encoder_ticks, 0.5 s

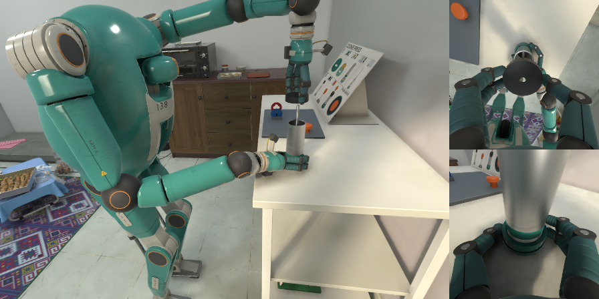R joints 23 10 -21 90 49 -28 46, 544 11 796, 68 67 -28, 72 -68 11, 67, tips 0 -43 146, 12 41 146, -12 42 146. L joints 109 31 -82 67 103 -87 161, 541 9 1004, 0 -1 -100, 22 -98 1, 55, tips 0 35 145, 12 -37 146, -12 -37 146. Torso joints 470. Base. Camera 459 -687 1205, -18 86 -47, 98 16 -7
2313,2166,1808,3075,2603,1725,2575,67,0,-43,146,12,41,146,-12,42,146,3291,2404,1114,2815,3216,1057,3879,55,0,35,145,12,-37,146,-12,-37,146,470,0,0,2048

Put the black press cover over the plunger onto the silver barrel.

2313,2166,1808,3075,2603,1725,2575,64,0,-41,145,12,41,146,-12,38,146,3267,2392,1104,2803,3200,1080,3954,40,0,-1,132,12,-6,138,-12,-5,137,470,0,0,2048
